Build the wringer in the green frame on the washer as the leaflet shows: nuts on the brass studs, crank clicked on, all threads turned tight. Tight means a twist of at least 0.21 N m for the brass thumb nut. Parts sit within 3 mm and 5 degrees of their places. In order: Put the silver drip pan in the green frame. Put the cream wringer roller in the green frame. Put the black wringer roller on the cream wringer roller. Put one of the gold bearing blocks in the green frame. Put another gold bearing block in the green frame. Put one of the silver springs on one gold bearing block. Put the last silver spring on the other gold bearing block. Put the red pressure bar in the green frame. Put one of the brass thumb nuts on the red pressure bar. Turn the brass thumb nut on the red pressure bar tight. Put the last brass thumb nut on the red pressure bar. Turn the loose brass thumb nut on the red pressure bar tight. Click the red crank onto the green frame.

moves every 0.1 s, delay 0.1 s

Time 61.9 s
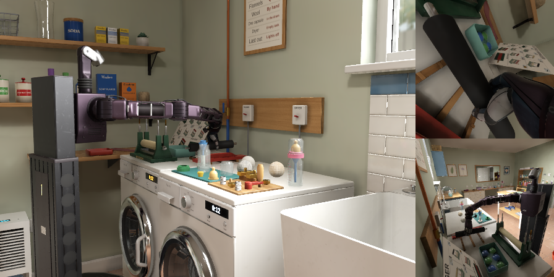C505 R510557765534593514455503589030t516518604i518560605m503562605r490563602l477560592e467509688

R459446517486518502500t499537484l501498500e492450514
R452450519485519503500e486452521
R448454519487519504500e482455523
R446457517490519504500e480459523
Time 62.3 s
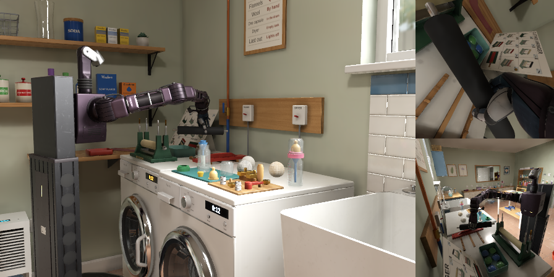C505 R494537771531594488478520596030t515518604i518560605m503562605r490563602l477559592e465490692

R444461516493520503500t498537484l502499499e479463520
R441463514495521502500e476463518
R438467513499523500500e474463515
R437470511502524498500e472463511
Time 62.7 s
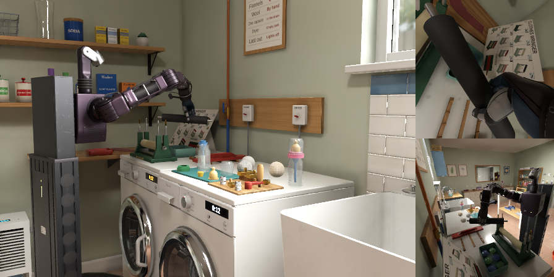C505 R472523777523593471505528596030t515518604i518560605m503562605r490563602l478560591e456474700

R438475507505526496500t497537484l501499500e469463509
R442480503507527494500e464463509
R448487500508527492500e461466510
R454491498508527491500e459472513
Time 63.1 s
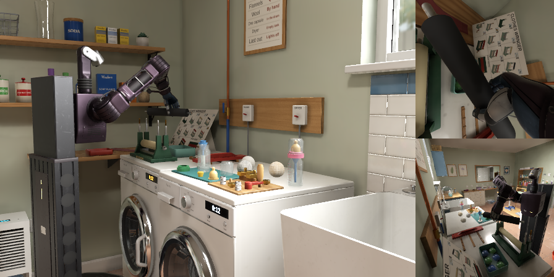C505 R448514779519594470541520589030t514518604i518560605m503562605r489563602l478560591e443458704

R460497496507527490500e458478516
R465501494506527490500e458483518
R471503492504524492500
R476504491503520494500e477497515
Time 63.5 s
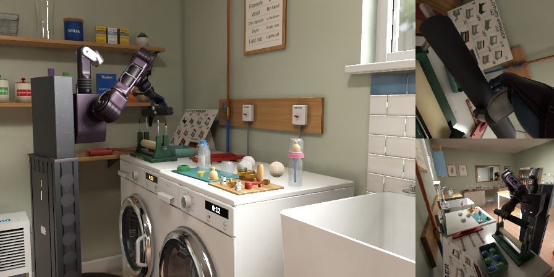C505 R433514777522593471572504569031t514517604i518560605m503562605r489563602l478561591e426449711

R483505492502515497500e490502511
R488505493501510499500e497504508
R494502496500505500500
R497500498
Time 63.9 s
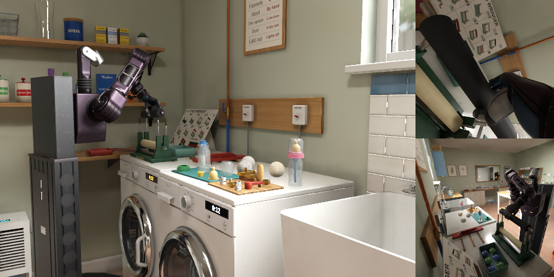C505 R427517774521593468584500554031t514517604i518559605m503562605r490563602l478561591e420448716

hold
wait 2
R498497500501500500500
hold
Rt497537484l500499500
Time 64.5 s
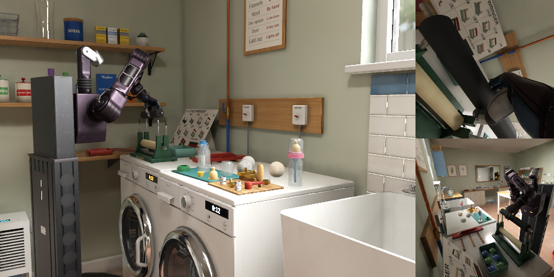C505 R427517774520593468585500553031t514517604i518559605m503562605r490563602l478561591e420449716

hold
hold
hold
R499498499
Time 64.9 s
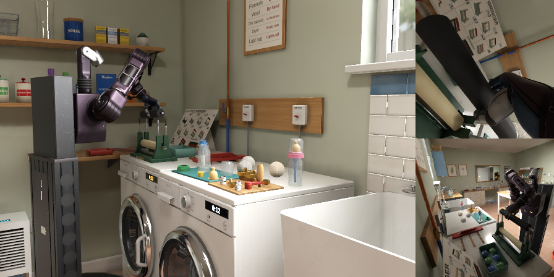C505 R427517774521593468585500553031t511517604i518559605m503562605r489564602l477562591e419449716

R499500499
hold
R498499500
hold
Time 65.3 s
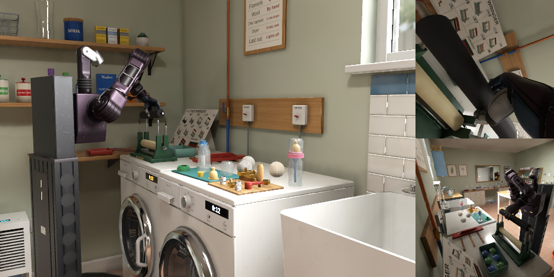C505 R427518774521593468585500553031t511517604i518559605m503562605r489564602l477562591e420449716

Rt501538484l500497500
hold
R499499499502502501500
R500503498503504502500
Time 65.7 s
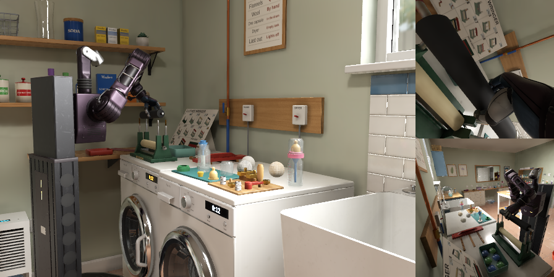C505 R427518774520593468585500553031t511517604i518559605m503562605r489564602l477562591e420449716

R500510498503505503500
R500518499e511512507
R499523500e512515510
R499526500501500500500e512516512
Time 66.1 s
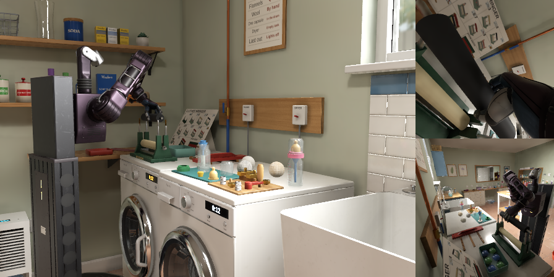C505 R427524773516594470587501549030t511517604i518559605m503562605r489564602l477562591e422451717

R498526500e511517512
R498526500e512519512
R498526499e511520511
R499525499e509519511
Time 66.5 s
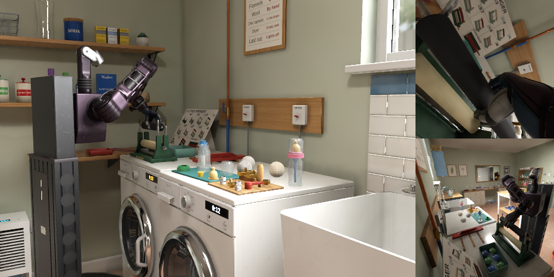C505 R427535774516594470587500549031t511517604i518559605m503562605r489564602l477562591e427458722

R498525499e507518511
R498523500t502538485m501486496l501497500e505517510
R498520500e504515509
R498516499i499482494l501497500e503513507
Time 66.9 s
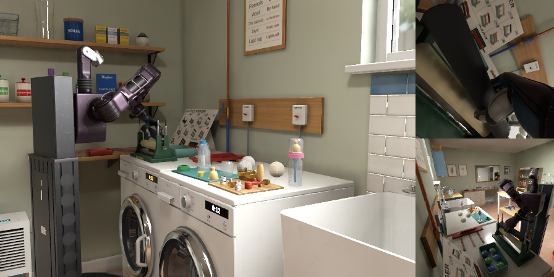C505 R427546774516594471587500549028t511518604i518556604m504562605r489564602l477561592e430466727

R498513499
Rt505532486i499488496m500490496r501490498
Rt505528488i499488497m500491497l503493500
hold
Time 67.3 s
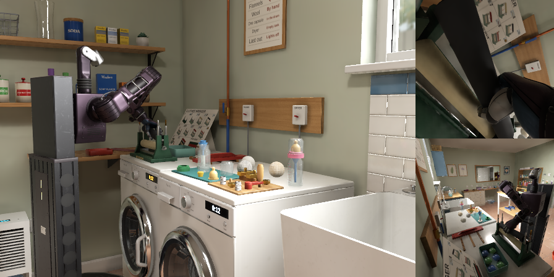C505 R427548774517594471587499549015t509526602i517551602m504555604r490563602l475565591e431469728

Rt505527490i500489498m500492498
R498504498t505524491i500490498m500494498
R498497498t505522493i500491498
R498490498t505519494i500492498m500496498r500492498l503494500e497492496
R498484498t504517495i500493498r500493498l503494500e495488495
R497481498t503517496i500494499m499496499e495488495
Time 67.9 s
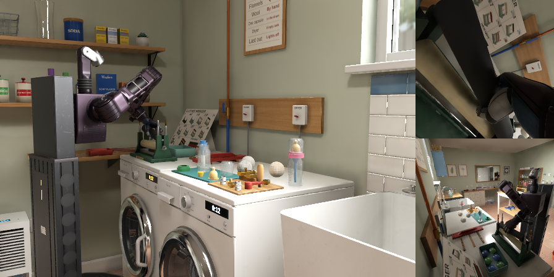C505 R427548774517594471587500550017t511524603i517552604m504555605r490563602l476564592e431468727

R497486499e497493497
Rt503518495e498498499
R499496500m500495498l503495500
Rt504516496i499495499m500496498
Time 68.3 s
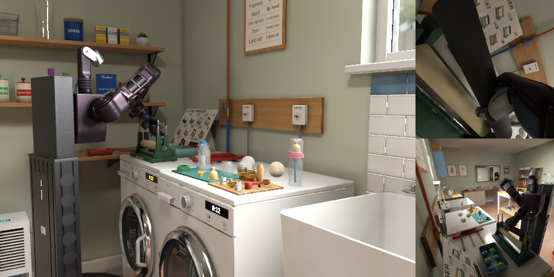C505 R427543774517594471587500550018t511523603i518553604m504555605r490563602l477564592e430464726

Rt503515496
Rl502496500
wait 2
Rt504517495i500494498
R497498499500500499500
R497499498499499499500
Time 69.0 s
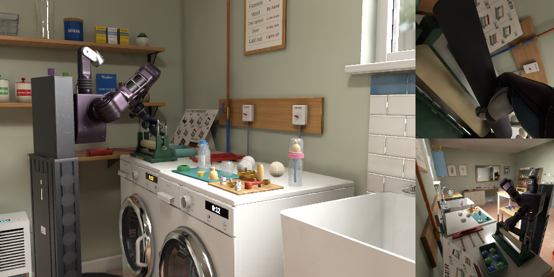C505 R427543774516594471587500550018t512523603i517553604m504555605r490563602l477564592e430464725

R497500497499498499500t504519495i500493499m499495498l503496500
R498501497498499498500t503520493i499492498m499494497
R498501497497500498500t503521493
R498502498496501498500t503519494
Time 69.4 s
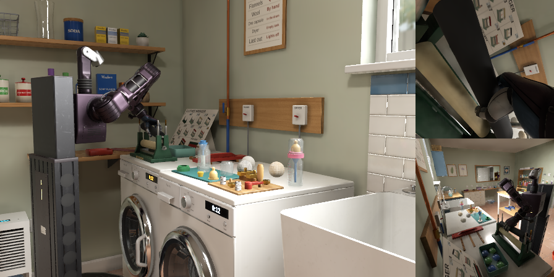C505 R427544773519594470585500553018t513524603i518553605m504555605r490563602l477564592e430464726

R498502499496501498500t503518495i500493498m500495498e492501507
R499502499497501498500
R498502499497501497500e490501507
R498502499496502497500
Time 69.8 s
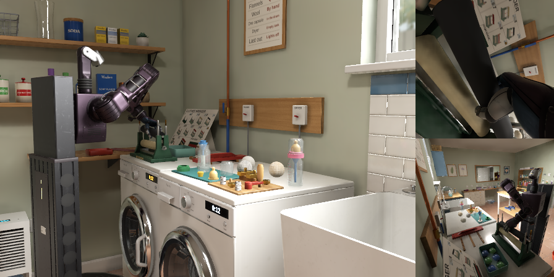C505 R427546773521591466585500553017t513524603i517553604m504555605r490562602l478564592e427465728

R498502499496502498500t503517495i500494499l501497500e490502508
R499503499497501498500
R498503499497501498500
R498503499497501498500e493504506
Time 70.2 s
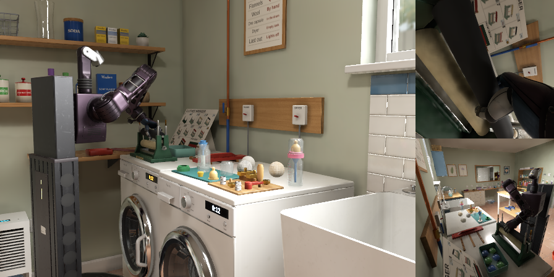C505 R427548772524589461585500553018t513524603i518553604m504555605r490562602l478564592e424466731

R498504499498501498500
R498503499498501499500
R498502499499501499500
Rt502516495i499493498
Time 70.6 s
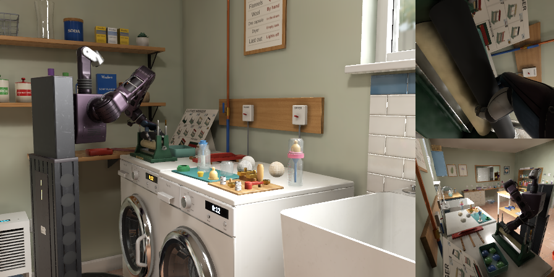C505 R427550772526587458585500553018t513524603i518554605m504555605r490562602l478564592e423468733

R498499500t503516496
hold
Rt503517495
hold
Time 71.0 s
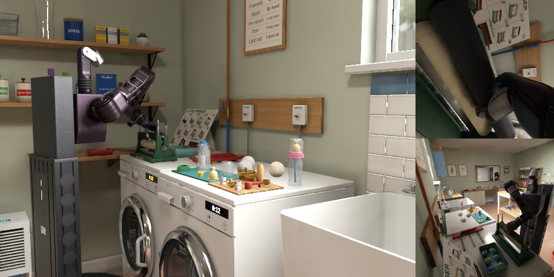C505 R427550772526586457585500553017t513524603i518553604m504555605r490562601l478564592e422468733

hold
hold
hold
R498498500500500500500
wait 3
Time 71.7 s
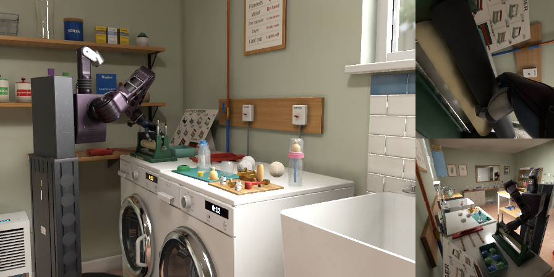C505 R427550772526587457585500553017t513524603i518553604m504555605r490562601l478564592e422468733

R499500499t502511498i500496499m500497499r500496499l500498500
R499501499500502499500t500502500i500499500m500499500r500499500l500499500
Rt500498500i500502500m500502500r500502500l500502500
Rt500497500i500504500m500504500r500504500l501503500
R499500499t500493500i500509500m500510499r500508500l500508500
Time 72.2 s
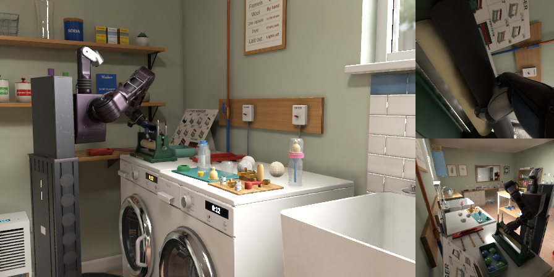C505 R427551772527586457585500552022t513521604i518555604m504556605r490564602l478565592e422468733

Rt500481500i500521500m500520499r500513500l500515498
R499499500501500501500t499479500m500520499r500514500l499510499
R499500500t500488500i500511500m500511500r500506500l500503500
Rt500498500m500501500r500499500l500498501
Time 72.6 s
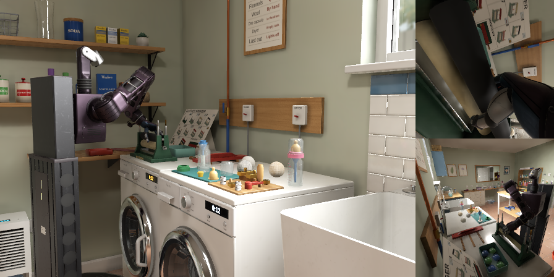C505 R427551772526587458585500552060t513503604i518574605m504577605r490578602l477579590e422468733

R500501499
hold
hold
R499500500
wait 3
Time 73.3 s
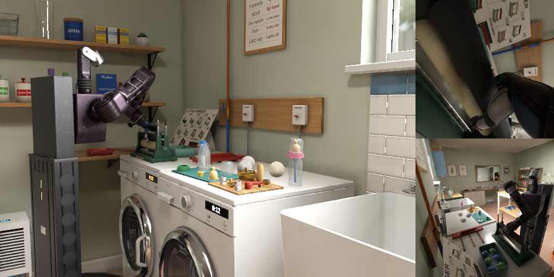C505 R428551772526587458585500552058t513504604i518575605m504575605r490575602l477576591e423469733

R496490504t500495500i500505500m500505500r500505500l499504498
R494480508501500500500t500490500i500509501m500510500r500509500l499508497e491489497
R494471510502500502500m500509500r500509500e492483492
R499465508502499505500i500505500e501481485
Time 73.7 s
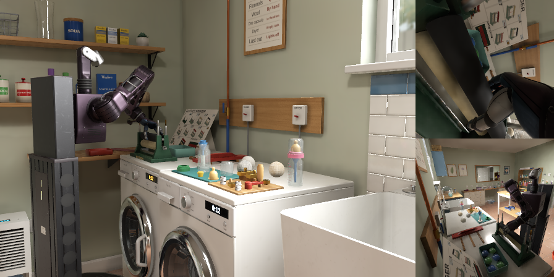C505 R426546774525587458585500552072t513497604i518582605m504582605r490581602l477580590e422467733

R515458499502498510500e522478469
R532454488503497515500l500502499e530472453
R546459477503497519500e537475442
R552466471503496520500e543489439
